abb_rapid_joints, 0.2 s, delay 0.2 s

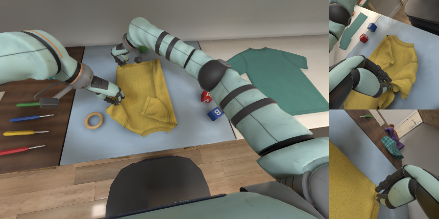R joints 91 16 -52 52 97 -63 -18, 658 114 38, 14 9 -99, 23 97 12, 0, tips 11 33 103, 19 45 106, 2 46 105. L joints 90 75 -66 129 121 -70 1, 420 123 90, 0 14 -99, -1 99 14, 0, tips 11 -37 102, 17 -45 105, 3 -46 104. Torso joints 121. Base. Head -9 49. Camera 220 -11 438, 40 -10 -91, -14 -99 5
T_ROB_R: MoveAbsJ [90.5,15.8,-52.1,52.1,97.5,-62.7,-17.7], vmax, fine, tool0;
T_ROB_R: g_MoveTo 0.1;
T_ROB_R: Set_thumb [10.9,32.5,102.9];
T_ROB_R: Set_index [19.5,45.0,106.1];
T_ROB_R: Set_middle [2.3,45.5,105.5];
T_ROB_L: MoveAbsJ [89.5,74.9,-65.8,128.6,120.9,-69.9,1.5], vmax, fine, tool0;
T_ROB_L: g_MoveTo 0.0;
T_ROB_L: Set_thumb [10.5,-36.7,102.4];
T_ROB_L: Set_index [17.3,-44.7,104.6];
T_ROB_L: Set_middle [3.0,-46.0,104.3];
Set_torso [121.2];
Set_base [0.0,0.0,0.0];
Set_head [-8.6,48.7];

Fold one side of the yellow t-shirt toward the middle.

T_ROB_R: MoveAbsJ [92.6,13.9,-53.4,49.2,97.6,-64.9,-13.1], vmax, fine, tool0;
T_ROB_R: g_MoveTo 29.5;
T_ROB_R: Set_thumb [11.8,17.7,104.0];
T_ROB_R: Set_index [19.2,60.6,105.5];
T_ROB_R: Set_middle [3.0,59.7,105.6];
T_ROB_L: Set_thumb [16.1,-58.3,91.3];
T_ROB_L: Set_index [16.5,-29.1,97.1];
T_ROB_L: Set_middle [3.8,-38.1,100.2];
Set_base [0.2,0.0,0.0];
